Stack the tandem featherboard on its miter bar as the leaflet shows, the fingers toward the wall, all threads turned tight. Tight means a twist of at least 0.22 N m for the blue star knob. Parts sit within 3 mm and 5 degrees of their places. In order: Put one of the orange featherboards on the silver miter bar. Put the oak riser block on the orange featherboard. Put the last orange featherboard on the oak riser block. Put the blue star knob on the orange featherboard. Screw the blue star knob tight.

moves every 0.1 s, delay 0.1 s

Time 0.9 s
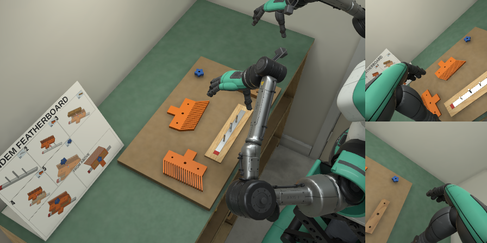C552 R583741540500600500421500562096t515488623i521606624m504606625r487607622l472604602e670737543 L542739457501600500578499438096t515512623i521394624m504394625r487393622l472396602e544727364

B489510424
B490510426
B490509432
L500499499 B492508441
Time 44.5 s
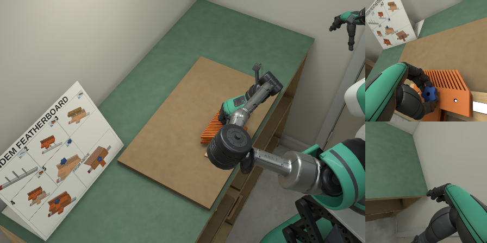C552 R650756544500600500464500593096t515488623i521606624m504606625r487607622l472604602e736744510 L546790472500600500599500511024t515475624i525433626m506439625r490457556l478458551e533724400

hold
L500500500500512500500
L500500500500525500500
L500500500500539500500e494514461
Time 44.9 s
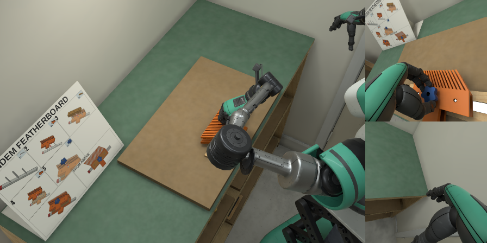C552 R650756544500600500464500593096t515488623i521606624m504606625r487607622l472604602e736744510 L546790472500600500600500505024t515475624i525433625m506439625r490457556l478458551e533725399

L499500500500549500500
L500500500500554500500
L500500500500555501500
L500500500500555501500
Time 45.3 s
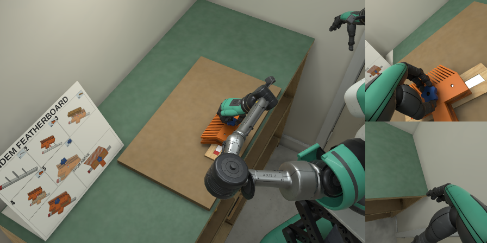C552 R650756544500600500464500593096t515488623i521606624m504606625r487607622l472604602e736744510 L546790472501600499582498443024t517475624i525434625m506439625r490457556l478458551e531734380

L500500500500555500500
L501500500500553500500
L501500500500551500500t498485496m500505498
L501500500500551499500
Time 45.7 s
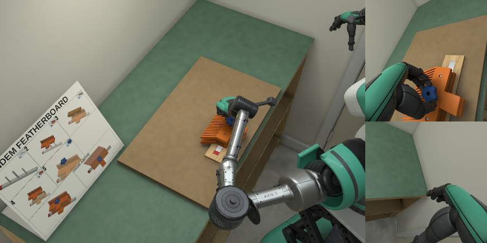C552 R650756544500600500464500593096t515488623i521606624m504606625r487607622l472604602e736744510 L547790473500600499518499402023t517474624i525433625m506439625r490457556l478458551e533745366

L501500499500551499500
L501500499499552499500
L501500500499554499500e493482534
L502499500499555499500
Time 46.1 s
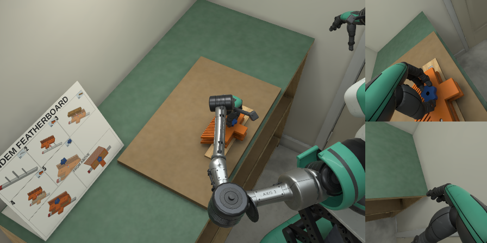C552 R650756544500600500464500593096t515488623i521606624m504606625r487607622l472604602e736744510 L547790473499600499448499415023t516474624i525433625m505438625r490457556l478458551e531744370

L502499499499555500500
L502499499499556500500e497487550
L501499499499556500500
L501499499499556500500e503491550
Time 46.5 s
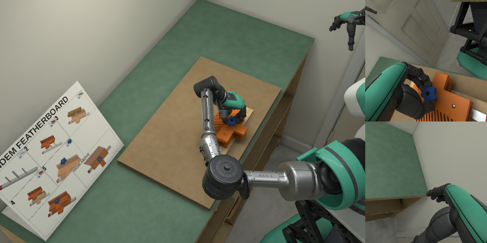C552 R650756544500600500464500593096t515488623i521606624m504606625r487607622l472604602e736744510 L547790472499600500403499477023t515474624i525433625m505438625r490457556l478458551e529737388

L501499499499555500500
L500499499499541500500
L500499499499520500500
hold
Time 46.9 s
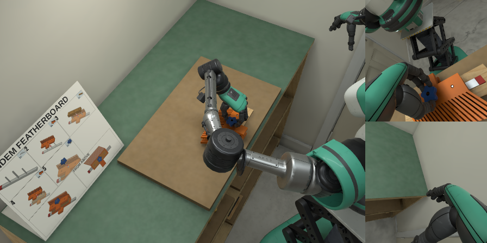C552 R650756544500600500464500593096t515488623i521606624m504606625r487607622l472604602e736744510 L547790472500600500412500548023t515474624i525434625m505438625r490457556l478458551e531735406

hold
L500499500500499501500t500490498i498507498m501504498
L499498501501498501500t500497500i499502500m500501500e500496499
L499498501501497500500t500501500i500499500m500499500e500496498
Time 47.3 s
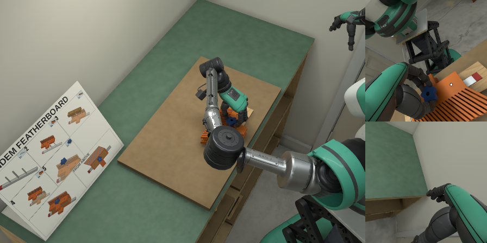C552 R650756544500600500464500593096t515488623i521606624m504606625r487607622l472604602e736744510 L547790472500600499414500552023t515474624i525434625m506438625r490457556l478458551e531735407

L499499500500496500500t500501500i500499500m500498500
L500499500500493500500t500501500i500498500m500498500
L500499500500486500500t501502500i500498500m500498500
L500499500501469500500t501506500i500494500m500492500r500501502l500501501
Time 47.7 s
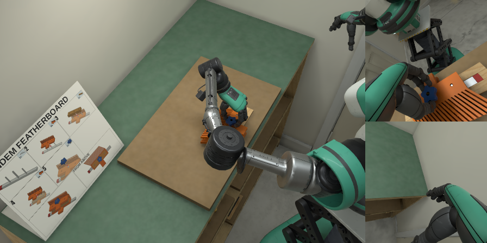C552 R650756544500600500464500593096t515488623i521606624m504606625r487607622l472604602e736744510 L547790472500600500411500546028t514476624i525431626m506436626r490457556l478458551e531735406

Re500499500 L499500499501453500500t501510499i499490499m500486499r500503503l501502503e495504460
L499500498500445500500t501510499r501503504l501502506
L499500498500443500500t500503500i499497500m501494500r500501506l500500504
L500500499501443500500t500498500i499501500l500500502
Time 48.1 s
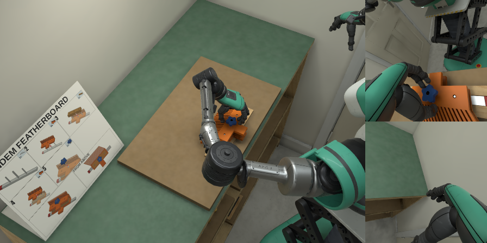C552 R650757544500600500464500593096t515488623i521606624m504606625r487607622l472604602e736744510 L547790472499600499401499490048t515485624i524422625m506424625r490460559l478460554e529736392

L500500499502443499500r500500502l500500502e507514450
L500500499502444499500t500498500m500501500r500500502
L500499499501446500500r500500502
L500500499501447500500r500500502l501500501
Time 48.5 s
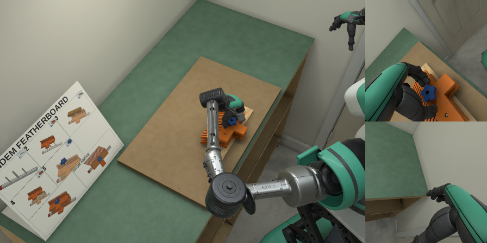C552 R650756544500600500464500593096t515488623i521606624m504606625r487607622l472604602e736744510 L547790472500600499439499421046t515484624i523423625m506423625r490460564l478460557e531742372

L500500500501448500500
L500500500501448500500r500500501l500500501
L500499500501448501500l500501501
L501499500501447501500
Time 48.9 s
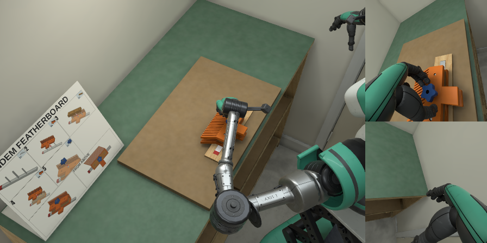C552 R650756544500600500464500593096t515488623i521606624m504606625r487607622l472604602e737744510 L547790472501600499510498401046t515483624i523423625m506423625r490460566l479460558e533746365

L501499500501445501500
L500499501501444500500e493470547
L500500501500444500500
L500500500499443501500e501465561
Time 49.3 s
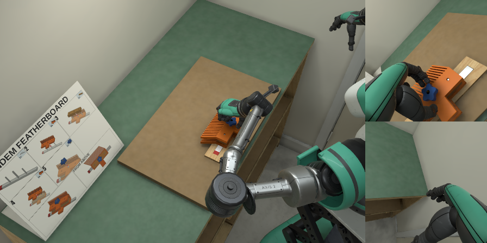C552 R650756543500600500464500593096t515488623i521606624m504606625r487607622l472604602e736744510 L547790472502600501577499436046t515483624i523423625m506423625r490460566l478461559e530739377

L501500500499443500500e507468561
L501499500499456501500
L501499500499477501500
hold
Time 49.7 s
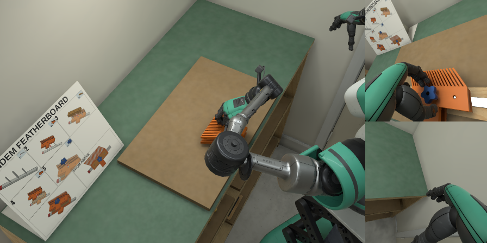C552 R650756544500600500464500593096t515488623i521606624m504606625r487607622l472604602e736744510 L547790472501600501600499506046t515483624i523423625m506423625r490460566l478461559e532727399

hold
L500500499
hold
Lt500498500i500502500m500503500
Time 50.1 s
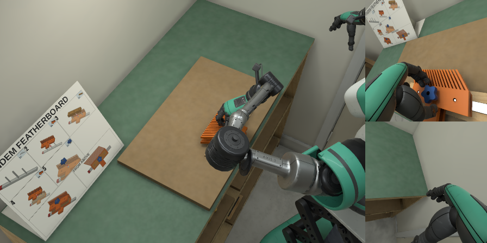C552 R650756543500600500464500593096t515488623i521606624m504606625r487607622l472604602e736744510 L547790472500600501599499513046t515483624i523423625m506423625r490460566l478461559e532727401

L500500500500499500500t500496500i500504500m500505500
L500500500500498500500m500505500
Lt499496500i500504500m500505500
L500499500500501500500t499497500i500504500m500505500
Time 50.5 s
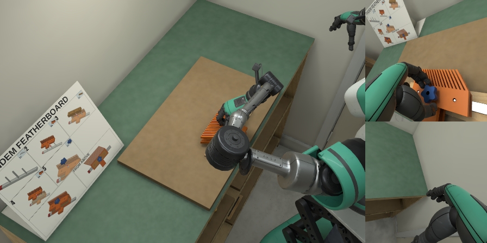C552 R650756544500600500464500593096t515488623i521606624m504606625r487607622l472604602e736744510 L547790472500600501599499514039t516480624i523426625m506427625r490460566l478461559e532727401

L500499500500502500500t500497500i500504500m500505500
L500499499500504500500t500497500i500504500m500505500
L500500499500508500500t500496500i500499500m500505500
L500500500500514500500m500506500
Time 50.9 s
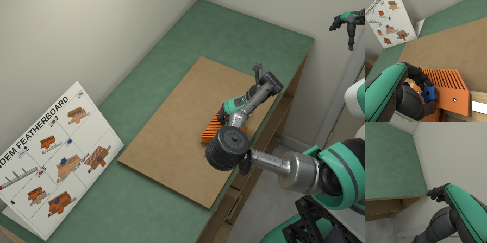C552 R650756544500600500464500593096t515488623i521606624m504606625r487607622l472604602e736744510 L547790472500600501599500511031t515477624i523429625m506433626r490460566l478461559e532727400

L500500500500530500500t500501500i500501500m500501499
L500500500500547500500t500495499i500504500m500503498r500500499
L500500499500555501500t500490498i500506499m500505497r500500497l501500497e498525443
L500499499500556501500t500487497i499507499m500507498
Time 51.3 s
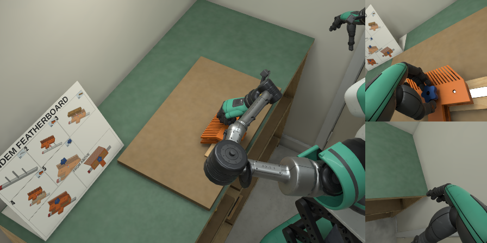C552 R650756544500600500464500593096t515488623i521606624m504606625r487607622l472604602e736744510 L547790472501600500595499470029t516476624i524429625m506435625r490460566l478461559e530732389

L500499500500556501500t500487497m500507498r500500497
L500500500500555500500i499508498m500507497r500500497l501499498
L500500499500554500500t500486497i499509498m500508497l501499498
L500500499500553500500r500500497l500500498
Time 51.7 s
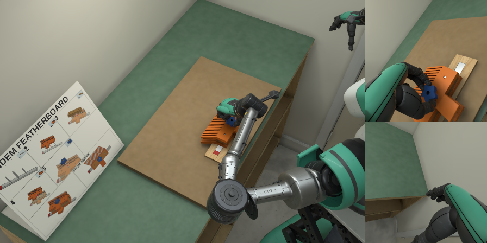C552 R650756544500600500464500593096t515488623i521606624m504606625r487607622l472604602e736744510 L547790472500600499545499410026t516474624i524430625m506436625r490460562l479461556e532744369

L500500500500552499500r500500497l500500498
L500500500500551499500
L500500500499553499500t499487497i498510498r500499498l500499498e495487520
L501499500499555499500
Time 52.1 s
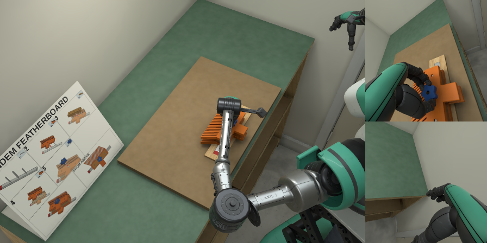C552 R650756544500600500464500593096t515488623i521606624m504606625r487607622l472604602e736744510 L547790472499600499472499404025t516473624i524430625m506436625r490460559l479460553e532746366

L501499500499557499500e492482541
L501499500499557499500t499487496r500499499l500499499
L500499500499557500500e496485551
L501499500499558500500
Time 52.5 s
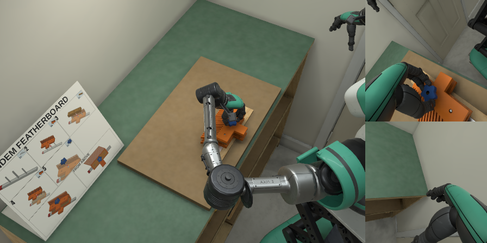C552 R650757544500600500464500593096t515488623i521606624m504606625r487607622l472604602e736744510 L547790472499600499411499454025t515473624i524430626m506436625r490459558l479459552e529739382

L501499500499558500500t501487496r499499499e503490552
L501499499499557500500t501489497i499508498m500507498
L500499500499544500500t501491498i499506499m500505499r499499499e506494536
L500499500499522500500r500499499
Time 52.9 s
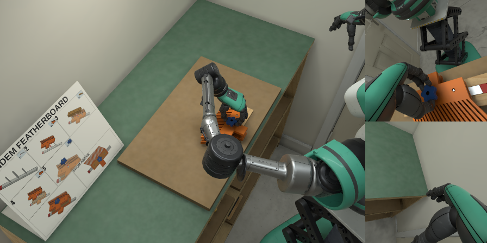C552 R650757544500600500464500593096t515488623i521606624m504606625r487607622l472604602e736744510 L547790472499600500406499534025t514473624i524431625m506437625r490458557l478458551e530736403

L500499499500506500500
L500499499
hold
Lt500495499i499503499m500502499
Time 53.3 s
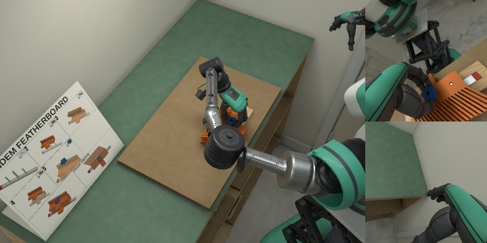C552 R650756544500600500464500593096t515488623i521606624m504606625r487607622l472604602e736744510 L547790472500600500414500552025t515474624i524431626m506437626r490457556l478458551e531735407

L500499500500499501500t501500500i500499500m500501500
L500499500500498501500t500501500m500499500
L500499499500497500500t500502500i500499500m500498500
L500500499500495500500t500502500i500498500m500497500
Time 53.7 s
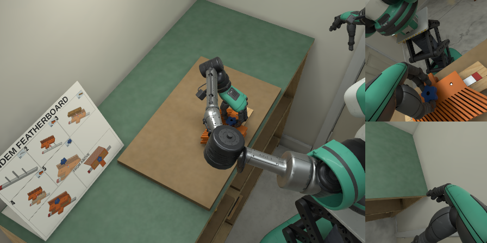C552 R650756544500600500464500593096t515488623i521606624m504606625r487607622l472604602e736744510 L547790472499600500413499550028t515475624i524429626m506436626r490457556l478458551e531735407

L500500500500490500500t500503500i500497500m500497500
L500499500500478500500t500508500i500492500m500487500r500501504l500501502
L499499499501460500500t500506500i500494500l501502505e494504467
L499500499501447500500i500497500m500492500r500503504l500501504
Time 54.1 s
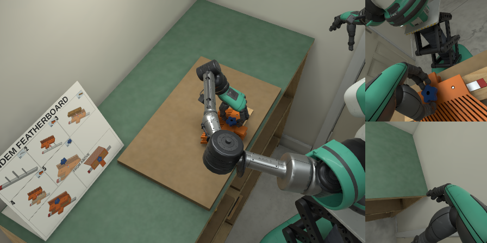C552 R650757544500600500464500593096t515488623i521606624m504606625r487607622l472604602e736744510 L547790473499600499404499528040t515481624i524424626m506427626r490458558l478459552e530736403

Re501498500 L499500498501443499500r500501505e498506448
L500501498501442499500r500501505l500500502
L500500500501442500500
L500499500501443500500r500500502
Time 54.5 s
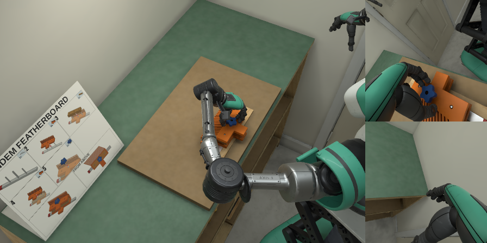C552 R650757543500600500464500593096t515488623i521606624m504606625r487607622l472604602e737744510 L547790472499600498414499449046t515483624i524422626m506423626r490460564l478460556e529738384

L500499499502446500500r500500502l500500502
L500499498502447500500r500500501
L500500499501449500500
L501500500501449500500
